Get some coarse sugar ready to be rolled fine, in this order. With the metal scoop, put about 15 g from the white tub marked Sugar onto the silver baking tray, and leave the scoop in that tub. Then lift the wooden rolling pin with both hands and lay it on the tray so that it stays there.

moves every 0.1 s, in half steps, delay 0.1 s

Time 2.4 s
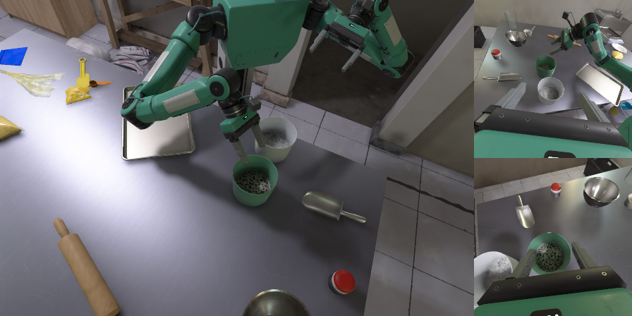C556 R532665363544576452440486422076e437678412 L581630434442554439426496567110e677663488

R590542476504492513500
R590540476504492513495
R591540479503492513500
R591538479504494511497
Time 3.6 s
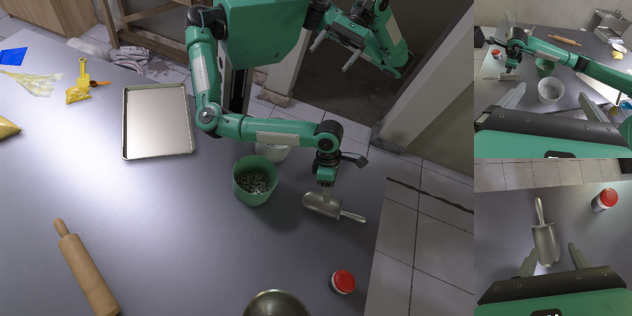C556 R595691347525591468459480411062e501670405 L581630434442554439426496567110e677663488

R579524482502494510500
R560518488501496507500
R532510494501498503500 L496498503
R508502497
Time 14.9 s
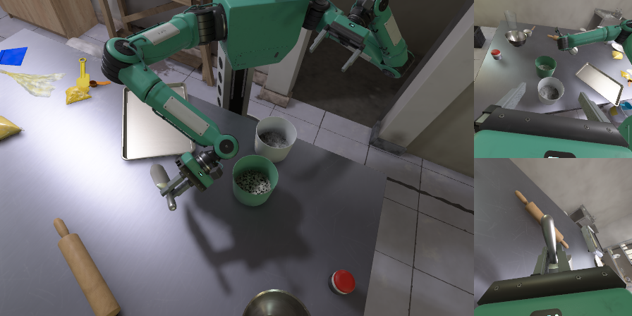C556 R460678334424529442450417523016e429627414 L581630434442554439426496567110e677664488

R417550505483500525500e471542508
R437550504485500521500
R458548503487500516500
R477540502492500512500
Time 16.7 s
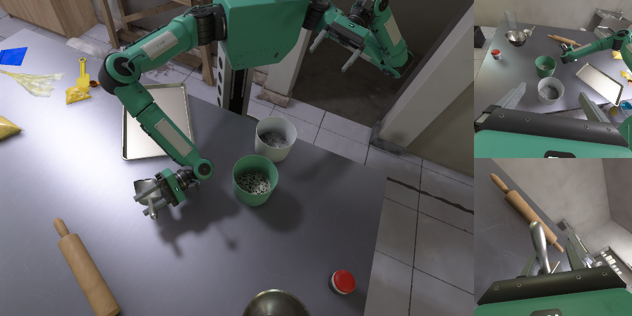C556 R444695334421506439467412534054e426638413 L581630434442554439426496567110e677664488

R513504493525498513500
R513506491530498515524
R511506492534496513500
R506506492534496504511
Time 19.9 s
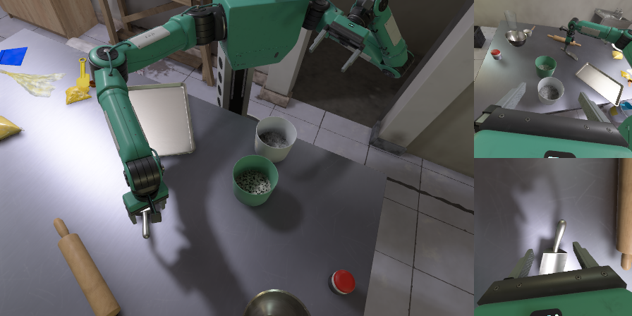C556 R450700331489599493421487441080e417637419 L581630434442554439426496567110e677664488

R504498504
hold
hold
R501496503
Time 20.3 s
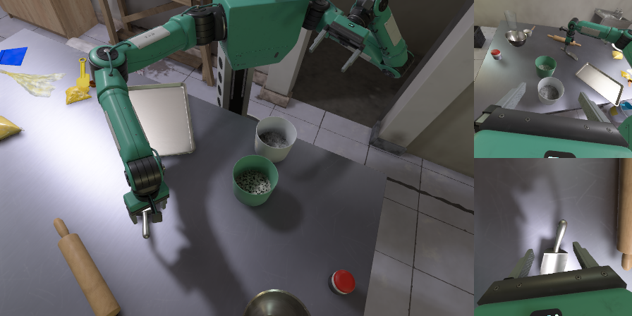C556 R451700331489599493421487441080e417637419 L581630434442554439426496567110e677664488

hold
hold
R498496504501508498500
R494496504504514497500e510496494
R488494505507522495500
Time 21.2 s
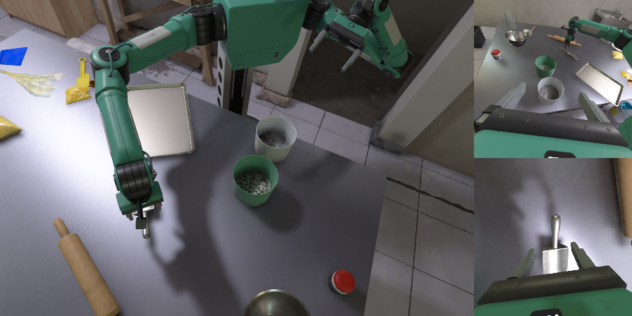C556 R447699332494600504407496463062e420637418 L581630434442554439426496567110e677664488

R495548493504520496480
R496560500504510497500
R496558512
R497540523
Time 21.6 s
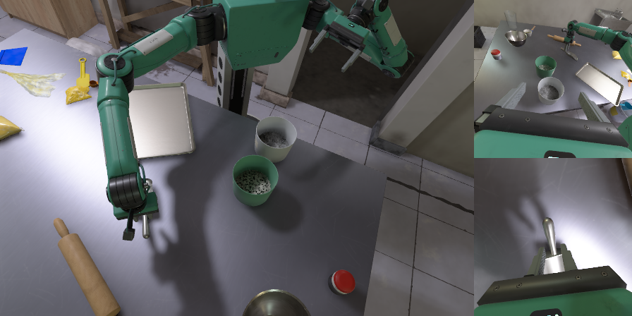C556 R445710331498600508403500474032e421642416 L581630434442554439426496567110e677664488

R494522529
R496506521
hold
hold
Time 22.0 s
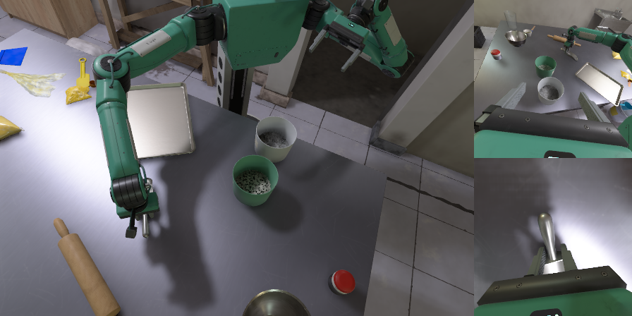C556 R444715335498600508403500474032e418643418 L581630434442554439426496567110e677664488

R502498501500500500468
hold
hold
hold
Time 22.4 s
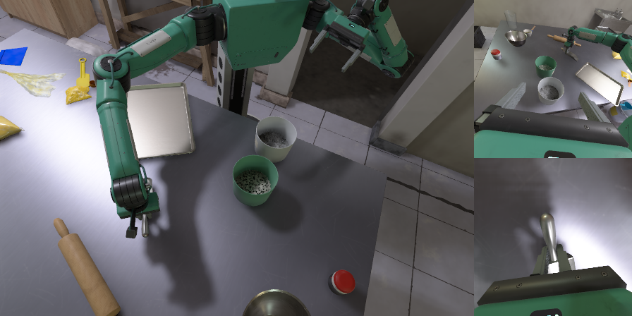C556 R445715335498600508403500474017e418643418 L581630434442554439426496567110e677664488

hold
hold
R503474504
R508450506498500499500e498480504
R529428514494496499500e489470512
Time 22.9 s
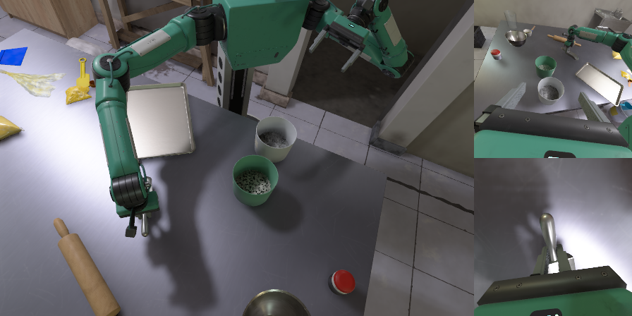C556 R445710335498600507403500474017e417641419 L581630434442554439426496567110e677663488

R552420526488494496500e483468516
R570424535485492495500
R578434540483490494500
R583440540483488494500
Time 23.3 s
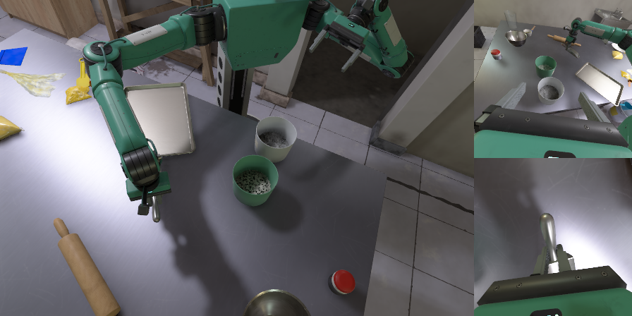C556 R459694342501600496405500468017e411636425 L581630434442554439426496567110e677664488

R584442543481488493500
R586442543482488491500
R587444544482488491500
R587448544482488491500e502484501
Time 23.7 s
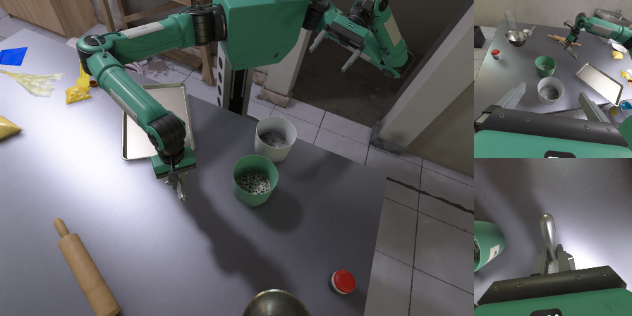C556 R477682351508598482408500460017e408633428 L581630434442554439426496567110e677664488

R589450545482488491500e505482498
R591450546480488490500e510486494
R591452546480488490500e510484494
R590454548481488488500e516480490
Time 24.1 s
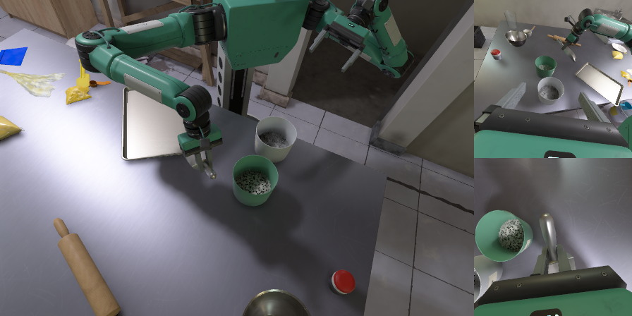C556 R497672360517593469412500452017e409630428 L581630434442554439426496567110e677664488

R592456549481486488500
R593456547481486488500
R593458547482488486500
R592460549482488486500
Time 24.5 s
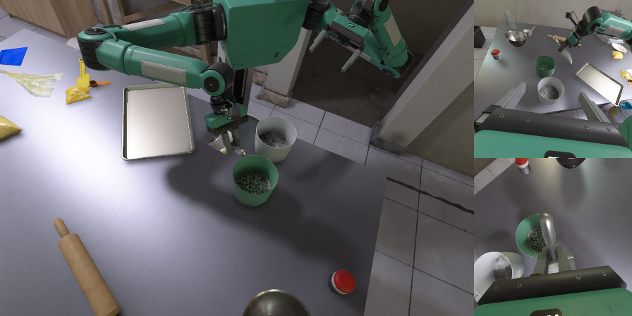C556 R517663371529586458417500444017e414626424 L581630434442554439426496567110e677664488

R594464550482486486500e539476477
R595466551482486486500e544474475
R597468552481486484500e547478474
R597470552481486484500
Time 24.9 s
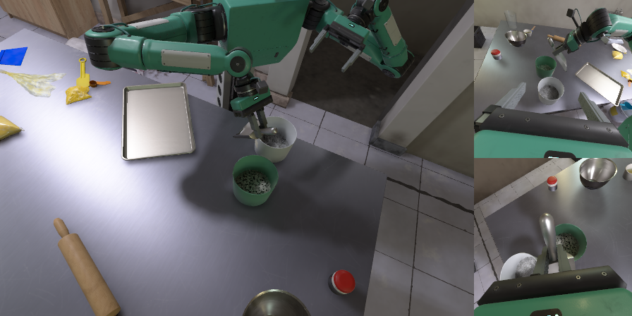C556 R538656381542575450424500435017e423621419 L581630434442554439426496567110e677664488

R597472552483486485500
R597478552483488485500
R594480550483488485500e567488469
R573484542487488487500e553490480
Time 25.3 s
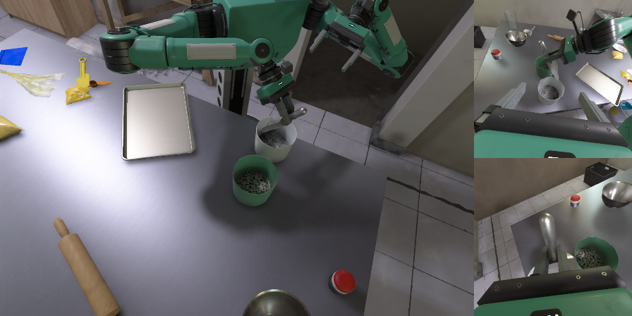C556 R560651392556563446430500428017e437618413 L581630434442554439426496567110e677664488

R552488531489492490500e539496484
R525492517494496495500e521500490
R505496507
hold
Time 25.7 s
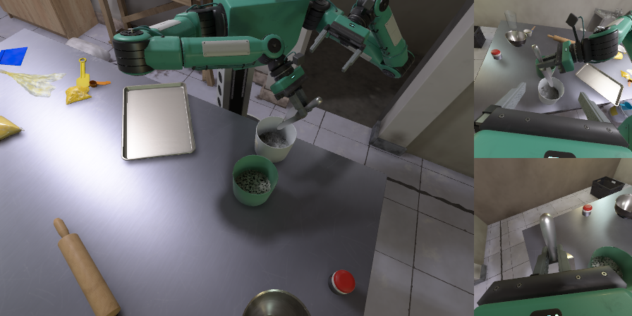C556 R567650396561557445433499426017e442617411 L581630434442554439426496567110e677664488

hold
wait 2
R497498501
hold
R497500501
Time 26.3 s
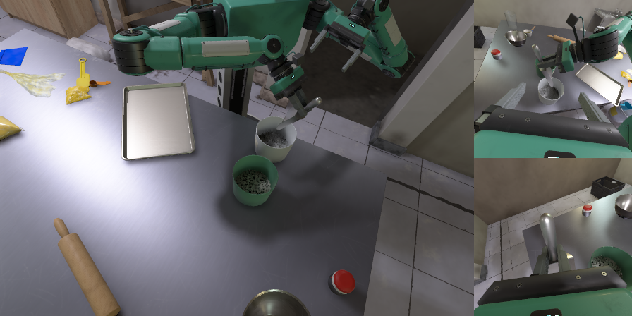C556 R567650396561558445433499426017e442617411 L581630434442554439426496567110e677664488

hold
hold
hold
R497514505497498496500
R495534509495498493500
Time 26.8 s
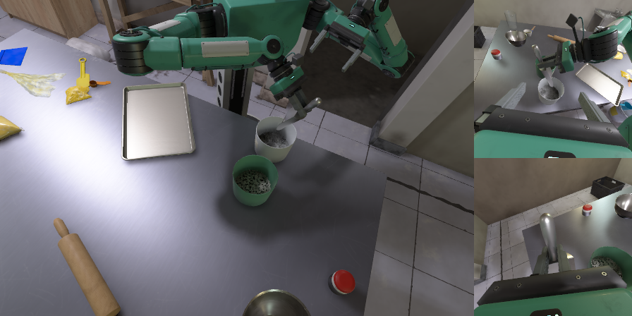C556 R566650396561557445433499426017e441618411 L581630434442554439426496567110e677664488

R494558508493500492500
R495574506491500491500e496556487
R495580506491500491500e497562487
R494576508495500493500e496564489
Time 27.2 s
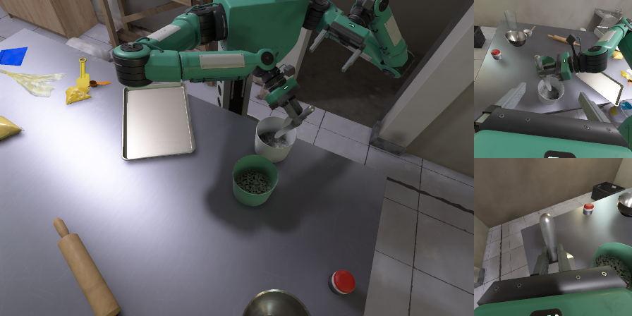C556 R565664397565550442433499425017e440630408 L581630434442554439426496567110e677664488

R495566509497500496500e500554491
R497554505e505536494
R499538502501500503500
R499526502503500504500
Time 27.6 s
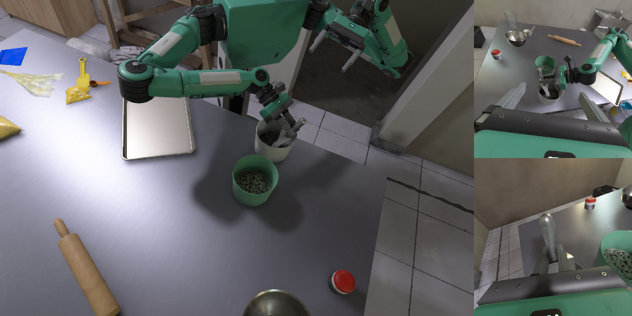C556 R565678398566547441433500425017e440639407 L581630434442554439426496567110e677664488

R497516505509500509500
R491514509512500515500
R491514509516500517500
R493514510519500521500
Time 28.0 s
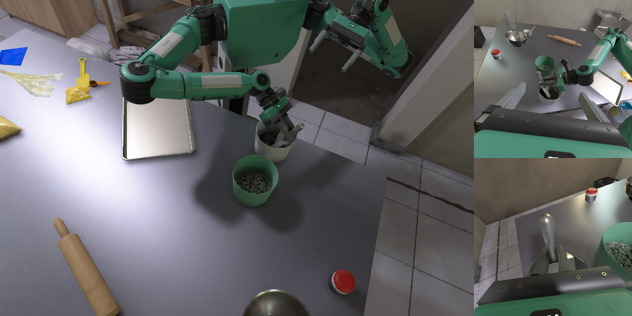C556 R564682399561556445433499425017e442636406 L581630434442554439426496567110e677664488

R493514510519498521500
R492516507516500517500e516474499
R492512507512500515500
R495510506512500513500
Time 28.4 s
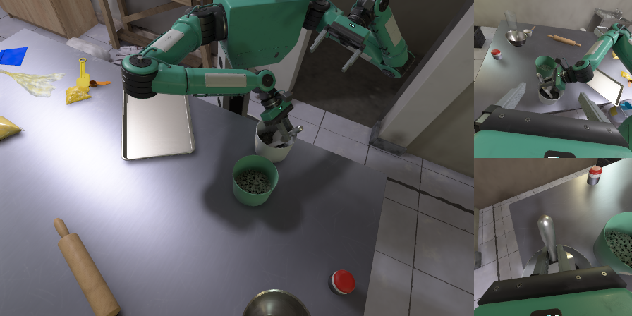C556 R563686400553570453434500425017e445630406 L581630434442554439426496567110e677664488

R501504498514500516500
R506498492517500520500
R512492490519500521500
R513488491520500523500
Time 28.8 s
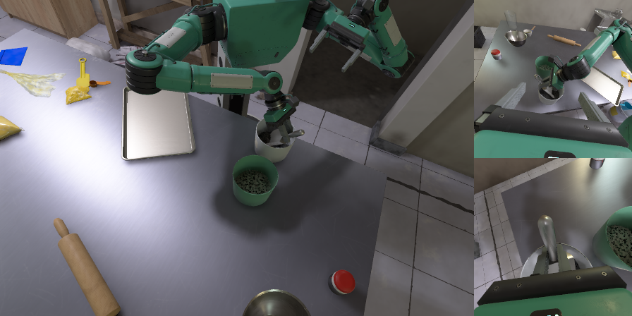C556 R563687399543582462434500425017e450625405 L581630434442554439426496567110e677664488

R513486491523500525500e547470495
R512484490523500525500e554474496
R511484492523500525500e556482495
R511482492524500528500
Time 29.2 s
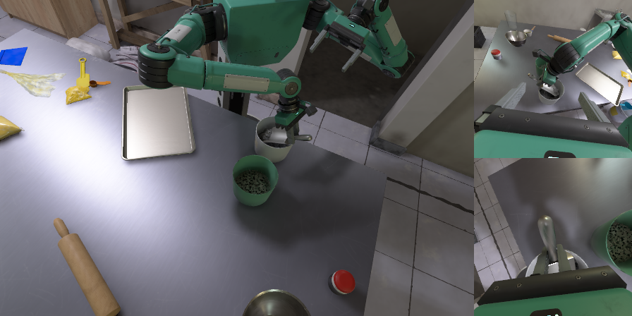C556 R566684396526594477434500425017e462620404 L581630434442554439426496567110e677664488

R509482491522500527500
R508482493523502525500
R507484495525502526500
R506486496523500525500
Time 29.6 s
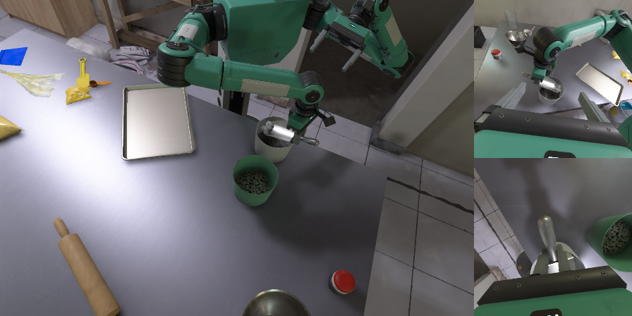C556 R569681394506600495434500425017e475618404 L581630434442554439426496567110e677663488

R504492497521498524500
R503498499517500520500
R500500500510500512500
hold
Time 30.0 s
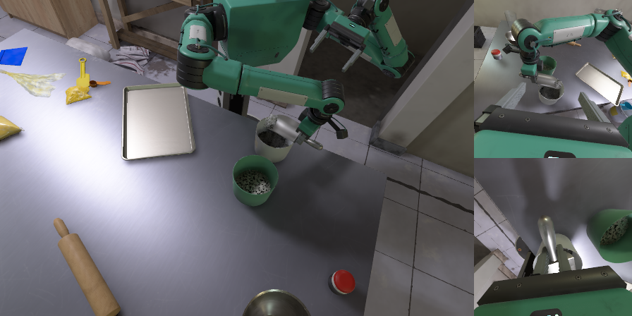C556 R570680393489599510434501425017e485619404 L581630434442554439426496567110e677663488

hold
hold
hold
hold
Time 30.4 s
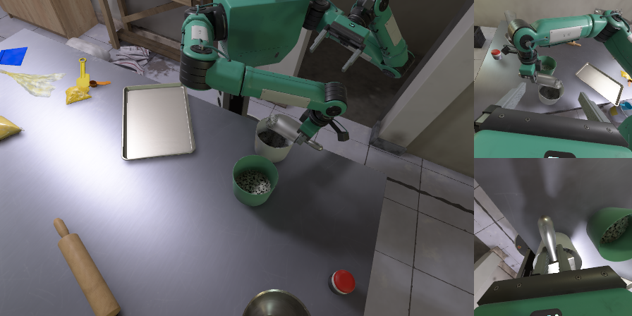C556 R570680393488599511434500425017e485619404 L581630434442554439426496567110e677663488

hold
R498498504498500499500
R500492509493500492500
R499488511488502485500
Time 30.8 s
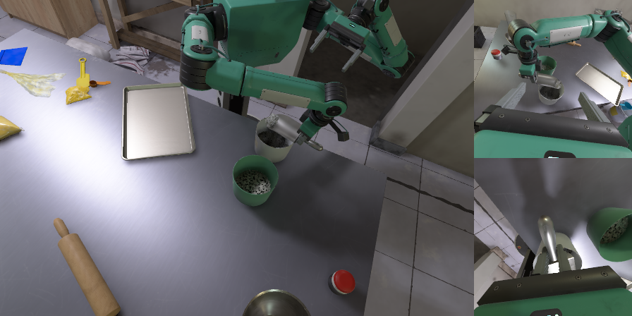C556 R570680394490599509434500425017e483619404 L581630434442554439426496567110e677664488

R495490511481502479500
R491496509478500473500
R488498510479500471500
R488500510479500471500
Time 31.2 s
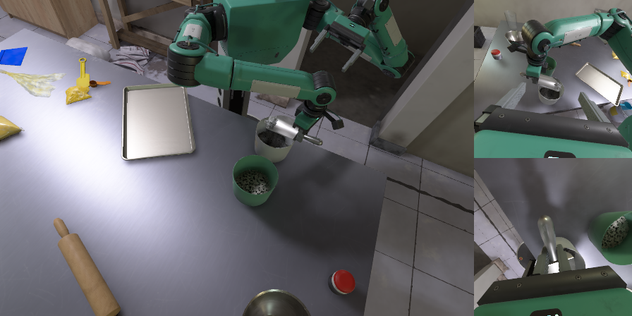C556 R569679396507600494434501425017e471617404 L581630434442554439426496567110e677664488

R489498508478500473500e441500506
R490496506478500473500e444500508
R492492507479500471500
R492490507479500471500
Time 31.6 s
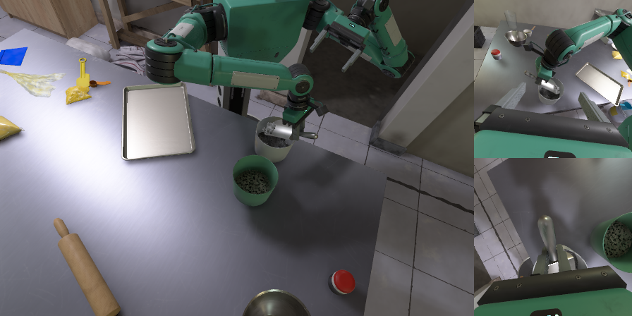C556 R568679397529593478434502425017e458618406 L581630434442554439426496567110e677664488

R493488505478500473500
R495486506478500473500
R495484506478500473500
R495486506479498471500
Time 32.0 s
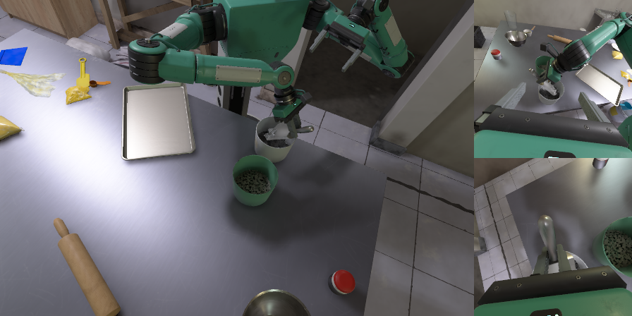C556 R566676398548580463435504424017e448621407 L581630434442554439426496567110e677664488

R496494504480498474500
R496502504480500477500e475536501
R498512504485500481500
R498522504491500487500
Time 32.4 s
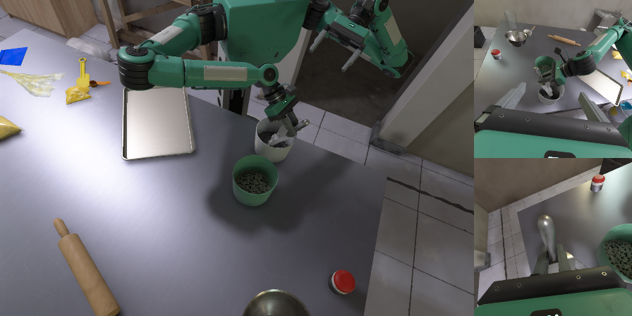C556 R566676398562563453436505423017e441629408 L581630434442554439426496567110e677664488

R498524504495500493500
R496522504498500499500
R495518506505500507500e507490499
R491514509512500515500e513474500
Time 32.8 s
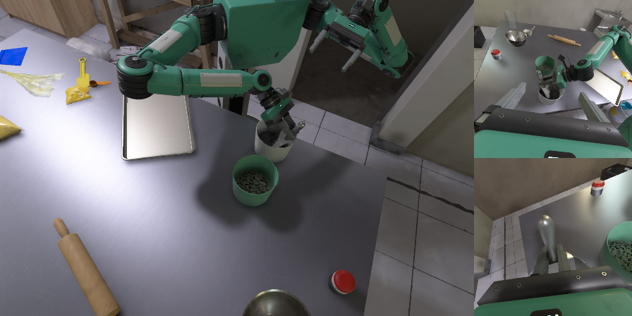C556 R565681399564559451436506423017e441633407 L581630434442554439426496567110e677664488

R491512509514500521500e514472498
R491514509516500522500e523472498
R492514507517500520500e523474498
R492514507515500519500
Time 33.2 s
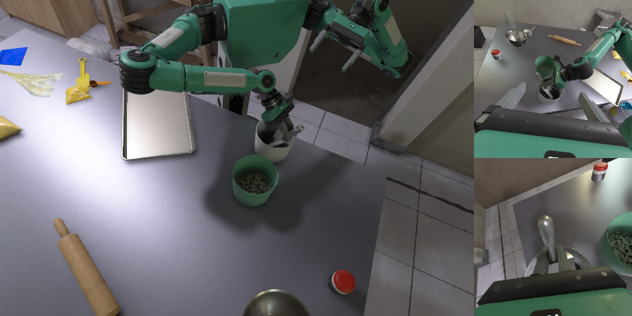C556 R563685400554573459435505424017e444627407 L581630434442554439426496567110e677664488

R494512508512500515500
R497506505509500513500
R501500498512500517500
R507496495517500520500
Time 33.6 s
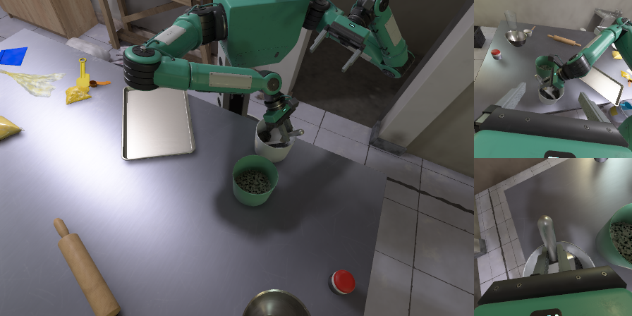C556 R563687401545582465435504424017e449624406 L581630434442554439426496567110e677664488

R513492493518500522500
R513488491519500525500
R513486491520500526500
R513486491522500527500e563478496
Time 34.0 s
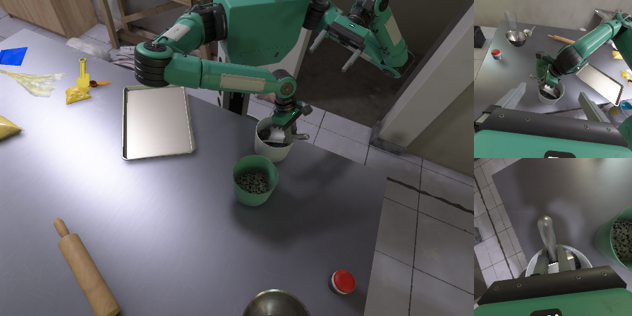C556 R566686398529593478434503425017e459619405 L581630434442554439426496567110e677663488

R511484492521500529500e564480497
R511482492521500529500
R510482494522502527500
R510482494521502529500
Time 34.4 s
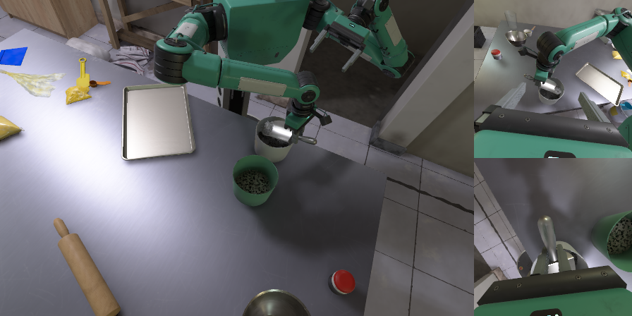C556 R568683396508600495434501425017e473616404 L581630434442554439426496567110e677663488

R507482495521500529500
R506486496520500526500
R505494498520500523500
R503500499516500522500
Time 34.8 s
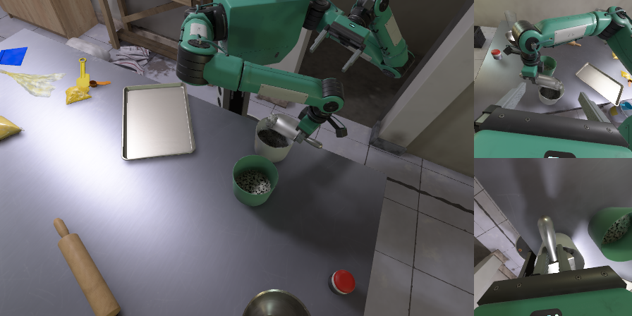C556 R571680395487599511434500425017e488617405 L581630434442554439426496567110e677663488

R500500500509500513500
hold
hold
hold
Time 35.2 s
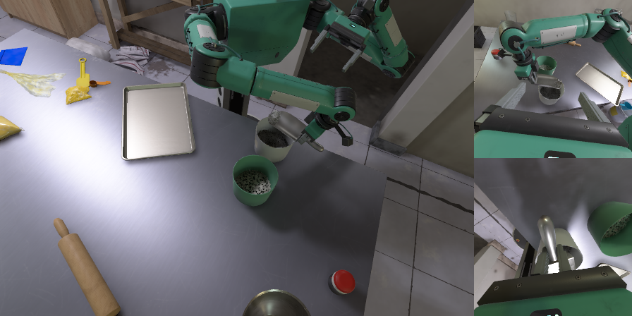C556 R571680395479596517434499425017e492618405 L581630434442554439426496567110e677663488

hold
hold
R482496504500494500500
R461494510500488500500
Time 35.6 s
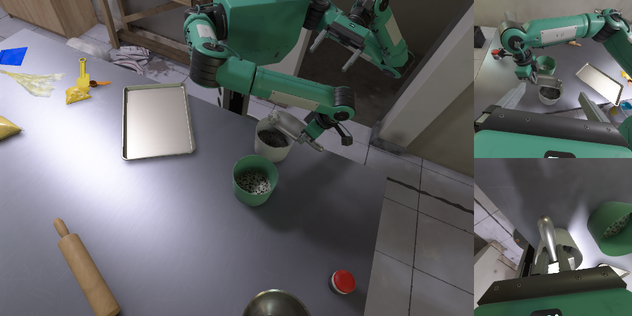C556 R571680395479596517434499425017e490618405 L581630434442554439426496567110e677663488

R439490514500484500500
R421490518502480501500
R409492521502478501500
R403494523502476501500
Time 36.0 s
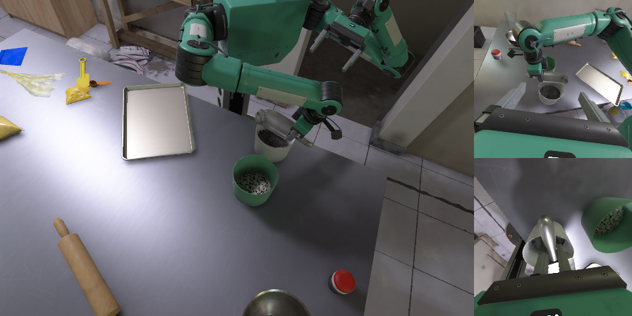C556 R557679397477596514445499416017e475616404 L581630434442554439426496567110e677664488

R402494524502476501500e412494509
R402498524502476501500e412496514
R403500523502478501500
R404502521500478500500
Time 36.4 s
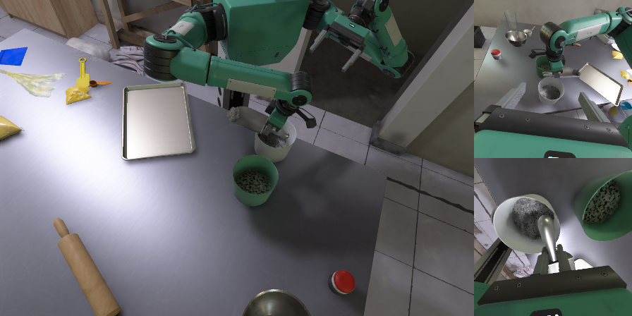C556 R535679402475596510462499408017e454616407 L581630434442554439426496567110e677664488

R404504521500476500500
R405504524502476501500
R405506524500478500500e413514534
R405506524500478500500
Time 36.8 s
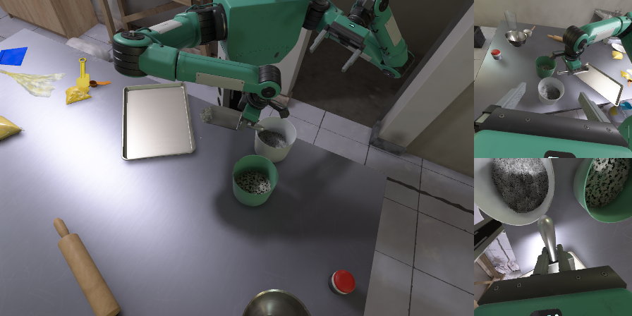C556 R514680406475597505479500402017e433619414 L581630434442554439426496567110e677664488

R407508524500478500500
R408510523499478497500
R408512523501478494500
R408514523502478492500
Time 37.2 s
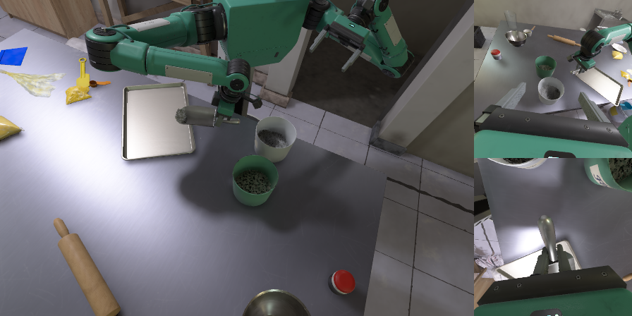C556 R493683411477597500496499400017e411627427 L581630434442554439426496567110e677664488

R410518524502478487500
R417518523502478483500
R427514521503480477500
R438508516505484473500
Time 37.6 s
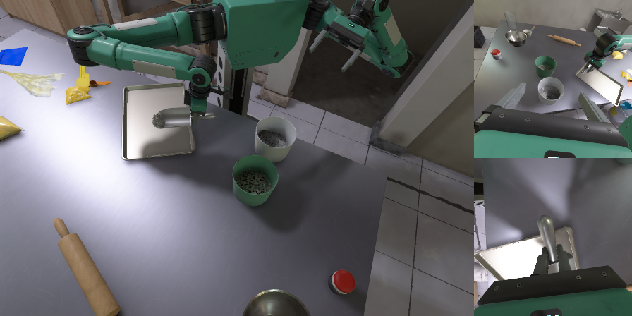C556 R474687416489599499513500401017e390641449 L581630434442554439426496567110e677664488

R454498510506490471500
R469486504506496470500
R473480500507498468500
R474478498508498466500e485538555
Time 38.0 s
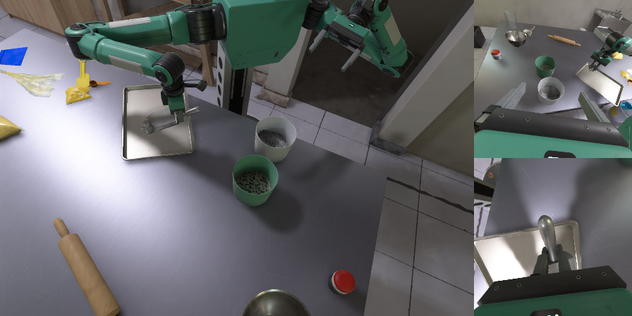C556 R464686417513599504520501402017e381651468 L581630434442554439426496567110e677664488

R474478498508500466500
R475478496508500466500
R473480495508500466500
R471480494508500466500
